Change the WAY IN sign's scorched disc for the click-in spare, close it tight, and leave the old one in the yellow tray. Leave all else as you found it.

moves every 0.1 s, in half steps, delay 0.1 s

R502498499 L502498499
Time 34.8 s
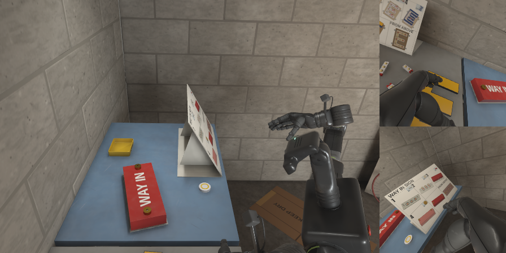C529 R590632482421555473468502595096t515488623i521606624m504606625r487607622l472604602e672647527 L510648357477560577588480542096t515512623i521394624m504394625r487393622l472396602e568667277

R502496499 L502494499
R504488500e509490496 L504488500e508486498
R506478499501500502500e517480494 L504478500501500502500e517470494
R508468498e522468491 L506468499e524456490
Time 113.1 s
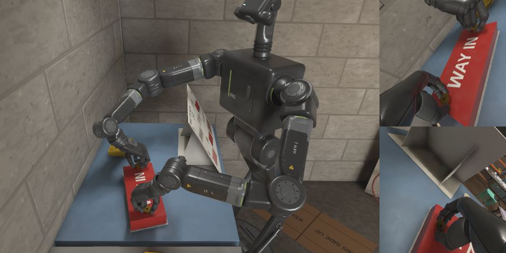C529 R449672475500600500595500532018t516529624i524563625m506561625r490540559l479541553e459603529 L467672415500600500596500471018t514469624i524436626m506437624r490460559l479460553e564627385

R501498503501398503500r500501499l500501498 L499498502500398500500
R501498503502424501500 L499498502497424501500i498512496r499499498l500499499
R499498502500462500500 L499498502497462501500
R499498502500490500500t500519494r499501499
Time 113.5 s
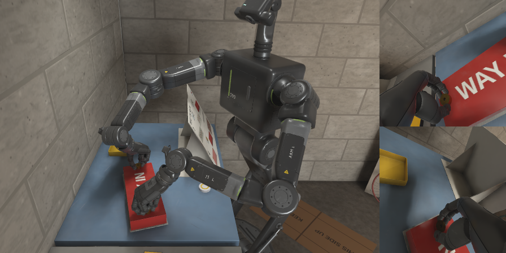C529 R449672476500600500557500582018t516530624i523563625m506562625r490542557l478542551e461600521 L467672415500600501594500533018t515470624i524436626m506438624r490459557l479459552e562635392

Lt503484495i498509497m500505498r500498499
Lt504481494i498510497m500506498
hold
hold
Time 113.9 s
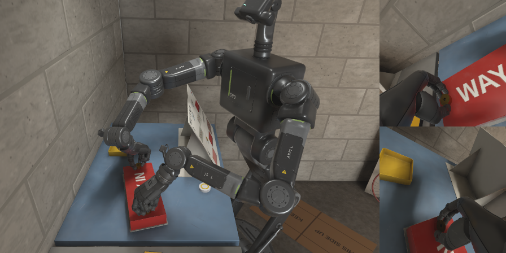C529 R449672476500600500553500585018t516530624i523564625m506562625r490542556l478542551e461600520 L467672415500600500592500538018t515470624i524437625m506438624r490457556l478458551e561635393

Lt503481494
R499496502
hold
hold
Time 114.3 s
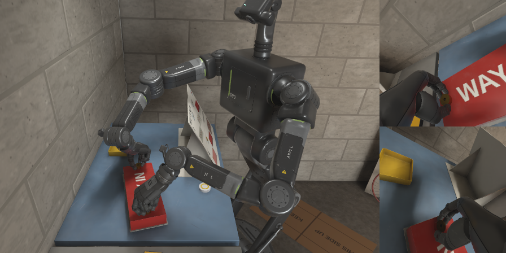C529 R449672476500600500553500585018t515530624i523564625m506562625r490542556l478542551e461600520 L467672415500600500592500538018t515470624i524437625m506438624r490457556l478458551e561635393

Rt500512496i499494498m500495498 Lt502487497i499507498m500504499
R499498502500502500500t500503500i500498500m500499500 L502498501500502500500t500497500i500502500m500501500
R499498502500504500500t500499500i500501500m500501500 L502498501500504500500t500501500i500499500m500499500
R501498503500514500500t500498500i500501500 L502498501500512500500t500501500i500498500m500498500
R501498503499546502500t500498500i500502500m500501500 L501500503498544499500t500502499m500498499
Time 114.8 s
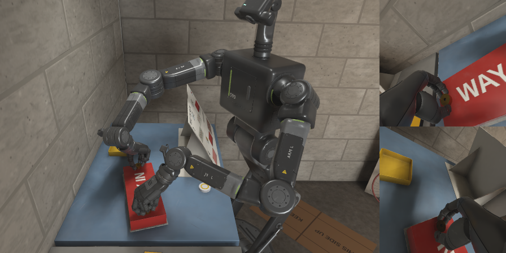C529 R449672475500600501555499583021t515529624i524565625m506564625r490542556l478542551e461600520 L467672415500600500593500536021t515472624i524435626m506437625r490457556l478458551e562635392

R501498503499580502500t500498500i500502500m500502500e492510527 L501500503498580499500t500502500i500498500m500497500
R501498503500598500500t501497500i500503500m500504500 L502498501500600500500t500504500i500496500m500496500
R501498503498602499500i500502500m500503499 L502496501502602501500t500502500
R501498503498600499500t500498500e484512571 L502494501502600501500m500498500
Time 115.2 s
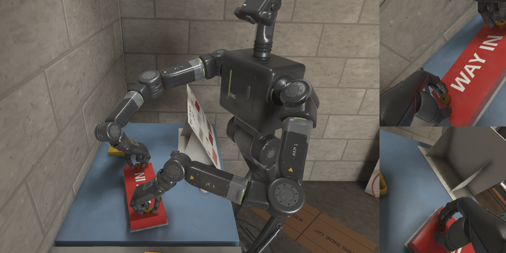C529 R449672475500600501590500544027t515526624i524568625m506567625r490542556l478542551e460602525 L467672415501600499599499485027t515475624i524432626m506433625r490457556l478458551e564629387

R501498503499598502500m500502500r500498503l500499501 L501496503502598501500t500501500m500498500r500501502l501502503
R503498504499598502500i500501500r500498506l501498505 L499496502502600501500r500502506l500502505
R503498504498602499500r500498506l500498504e489504599 L501496503500604500500r500502504l500501504
R501498503498606499500r500500503l501498506 L501494503500606500500r500502506l500500502
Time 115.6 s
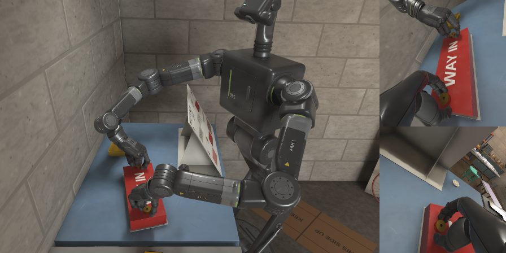C529 R449672476499600501598501479030t515524624i524569625m506569625r490540560l478540554e457604540 L467672415500600499568499427030t515476624i524430626m506431625r490458560l478460554e559623385

R502498501497606501500r500500502 L500496504500608500500r500501505l500500502
R504498502497606501500r500500502l501500504 L501498503500608500500r500501505
R504496502497606501500l500500502e508482591 L501498503500608500500r500500502e393456563
R504496500497576501500r500500502 L504496502501578498500r500500501l501500502
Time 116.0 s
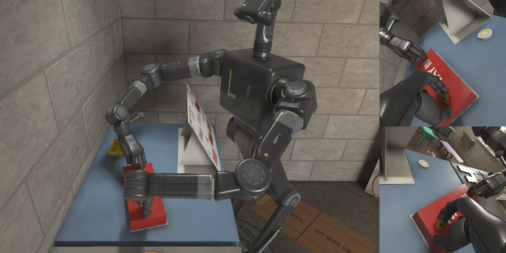C529 R448672476500600501559501419031t515524624i524570625m506570625r490540564l479539559e457604560 L466672415499600500502500400031t515476624i524430626m506431625r490460565l478460557e542619393

R505496498497538501500r500500502 L502494501501538498500
L504498497498510499500
Ll500500501
hold
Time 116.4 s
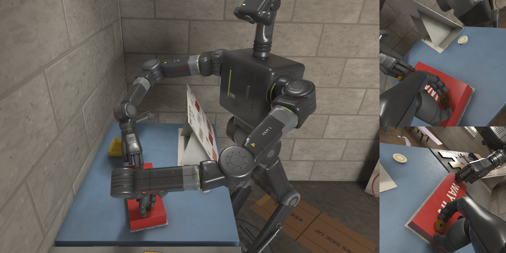C529 R449672476500600500536500407031t515524624i524570625m506570625r490540566l478539559e458601568 L466672416500600500476500403031t515476624i524430626m506431625r490460566l479460559e532614399

hold
hold
R504498502
hold
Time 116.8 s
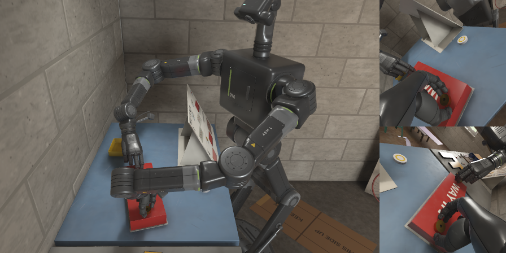C529 R449672476500600500536500407031t515524624i524570625m506570625r490540566l478539559e458601568 L466672416500600500476500403031t515476624i524430626m506431625r490460566l479460559e532614399

R504498500
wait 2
R502498501500498500500i500499500m500499500 L504498502i500502500m500500501
Rt500504500i500495500m500495500 L503498504500498500500t500496501i500506500m500504501
R502498501500496500500 L503500504500496500500
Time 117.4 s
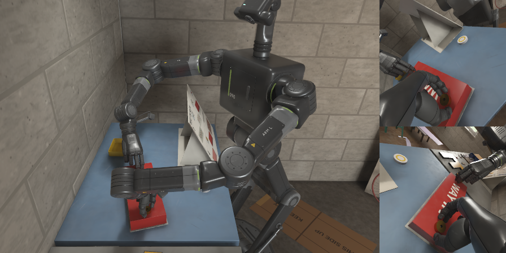C529 R449672476500600500537500407030t515524624i524569625m506570625r490540566l478539559e458601568 L466672416500600500476500403030t515476624i524431626m506431625r490460566l479460559e532614399

R503496499500492500500t500504500i500495500m500495500 L502498501500492500500t500495500i499506500m500506500
R503496499500486500500t500504500i500495500m500496500 L503498499500486500500t500498499i499501499m500501499
R503498499500474500500t500499500i500499500m500499500 L504498500502474501500t501492498i499503499m500503499r500500499
R502498501500446500500t500507498i499496498m500497498r500500499l501500499 L504498502500446500500t501486496i499507498m500505497r500500497l500500498
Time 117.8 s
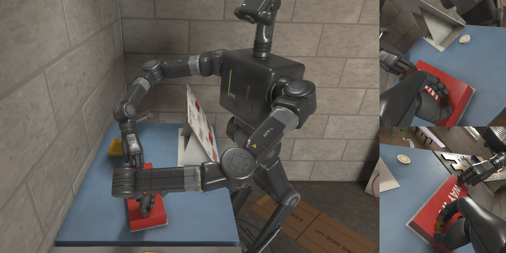C529 R449672476500600500542500409022t515528624i524565626m506564626r490540566l478539559e458602567 L466672416500600499482500402022t515473625i524436626m506436626r490460566l479460559e533615398

R502498501500418500500t501515495i499493497m500494497r500500497l501501497 L502498501500418500500t502481494i499509497m499508496l501500497e580524450
R503498499500402500500t501521494i498490497m500490496e492508409 L502498501499402502500m499508497r500500497
R503498499500398500500t501519494r500500497l501500497 L503498499501398503500t502481494i499509497m499508497r500500497l501499498
R503496499500398500500i498490497r500500497l500500498 L502496501501398503500r500500497l500500498
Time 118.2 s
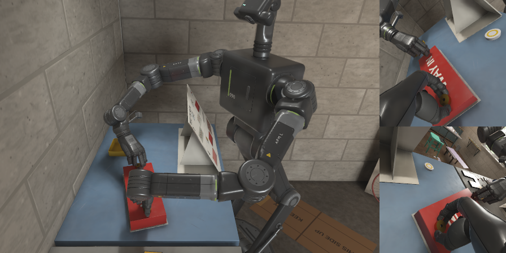C529 R449672476500600500579500438019t516530624i524563625m506564625r490540563l479540557e457604556 L466672416501600499529499404018t515471624i524438625m506437624r490460563l479460557e546619389

R502496501500398500500i499490497l500500498e505494394 L502496501502398501500t502480494i498510497m500509497r500500497l500500498
R502498501502396501500t501519494r500500497l500500498 L503498504502398501500r500500497l500500498e558532493
R502498501502396501500 L503498504502398501500l500499498e544552515
R502498501501398503500i498491497r500501497l501501498 L502498501502396501500m500510496r500499498l500499498
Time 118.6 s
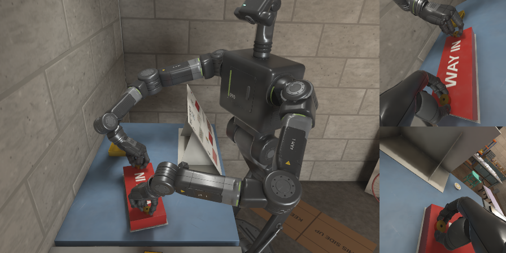C529 R449672476500600500600500503018t516530624i524563625m506563625r490540560l479540554e458604537 L467672416500600499583499444018t515470624i524438625m506436625r490460559l479460554e561623384

R502496501501398503500 L500498500500396500500
R502498501502396501500e517484443 L499498502500396500500
R502496501502402501500r500501499l500501499 L501498503498402499500r499499499l500499499
R502496501502436501500 L502496501498434499500
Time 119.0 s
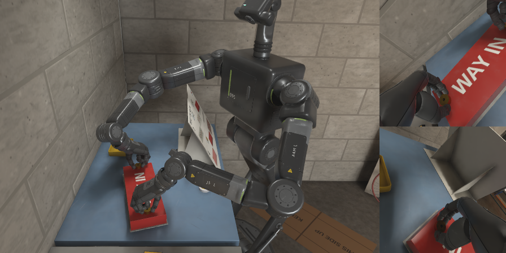C529 R449672476500600500575500566018t516530624i524563625m506563625r490541558l479541552e460601523 L467672416500600501599500510018t515470624i524438625m507436625r490459558l478459552e564632389

R501494503 L502494501498470499500
R501492503499494502500r500501499l500501499 L502494501r500499499l500500499
R502492501 L502492501
R502494501
